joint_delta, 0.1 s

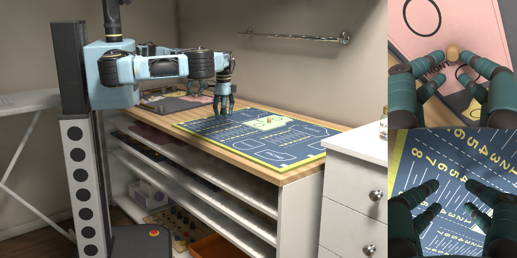R joints 93 11 -96 84 93 -85 13, 464 25 87, 0 0 -100, 50 86 0, 32, tips 19 -24 131, 19 24 131, -19 24 131, -19 -24 131. L joints 63 79 -69 54 86 -81 -22, 402 676 34, 0 6 -100, -100 -7 0, 18, tips 19 17 131, 19 -18 131, -19 -17 131, -19 16 131. Torso joints 594. Base. Camera 237 -1456 506, 7 95 -31, 100 -8 -4

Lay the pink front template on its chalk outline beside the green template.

R500500500500500500500499i500500500m500500500r500500500 L493499498499503510500491t500495500i500505500m500505500r500495500 B500500500
